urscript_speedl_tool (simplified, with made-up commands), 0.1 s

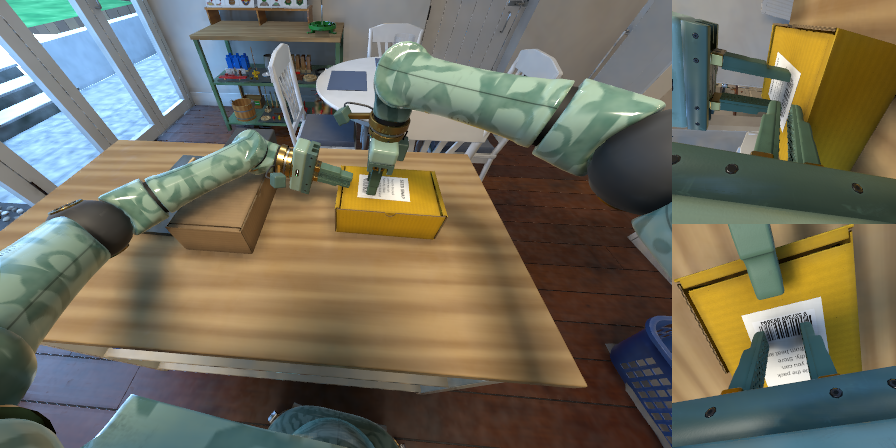R 81 329 389, -7 100 4, 14 -3 99, 34. L 23 325 397, 96 24 -13, -24 97 4, 9. Base. Camera 421, 0 77 64, 100 0 0

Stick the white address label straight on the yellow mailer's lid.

right: speedl(in_tool([0.004, 0.000, 0.001, 0.00, 0.00, 0.00]), a=5)
right: rq_move(174)
left: speedl(in_tool([0.000, 0.000, 0.000, 0.00, 0.00, 0.00]), a=5)
left: rq_move(229)
set_base([0.000, 0.000, 0.00])
